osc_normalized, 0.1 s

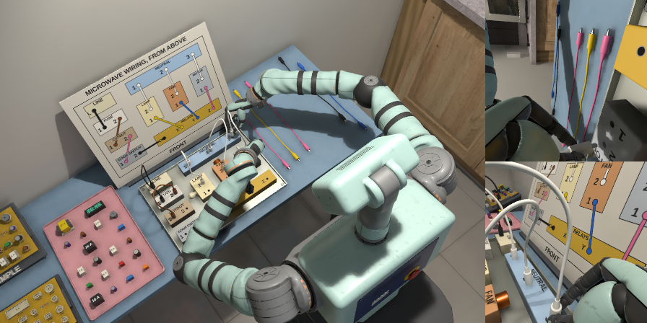R 595 7 68, -39 52 -76, 82 57 -2, 2, tips 13 29 104, 13 49 105, 5 38 54. L 510 8 73, 65 3 -76, -10 99 -5, 1, tips 14 -29 104, 13 -49 105, 6 -38 53. Base. Camera -100 360 1289, 42 -23 -88, -57 -82 -6

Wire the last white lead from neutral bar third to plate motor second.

[-0.001, 0.000, -0.003, -0.010, -0.027, 0.000, 1.00, 0.000, 0.000, 0.000, 0.000, 0.000, 0.000, 0.000, 0.000, 0.000, 0.000, 0.003, -0.008, 0.014, 0.000, 0.000, 1.00, 0.000, 0.000, 0.000, 0.000, 0.000, 0.000, 0.000, 0.000, 0.000, 0.000, 0.000, 0.000]
